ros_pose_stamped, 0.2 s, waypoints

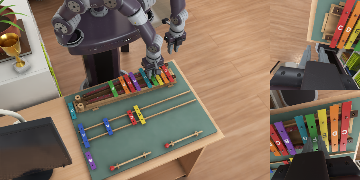R 328 126 79, 0 0 -100, 0 100 0, 19. L 252 281 116, 0 0 -100, 0 -100 0, 25. Base. Camera 1063 -299 1189, -51 23 -83, 40 92 1
right_pose: {position: {x: 0.3284, y: 0.1260, z: 0.0795}, orientation: {x: 0.001, y: 1.000, z: 0.000, w: 0.001}}
right_gripper: {position: 0.0188}
left_pose: {position: {x: 0.2518, y: 0.2812, z: 0.1162}, orientation: {x: 1.000, y: 0.002, z: -0.002, w: 0.002}}
left_gripper: {position: 0.0248}
base: {forward: 0.0000, left: 0.0000, turn_left: 0.000}

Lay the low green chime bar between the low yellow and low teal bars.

right_pose: {position: {x: 0.3289, y: 0.1262, z: 0.0835}, orientation: {x: 0.001, y: 1.000, z: -0.001, w: -0.001}}
right_gripper: {position: 0.0000}
left_pose: {position: {x: 0.2527, y: 0.2816, z: 0.1161}, orientation: {x: 1.000, y: 0.002, z: -0.003, w: 0.002}}
base: {forward: -0.0001, left: 0.0000, turn_left: 0.000}
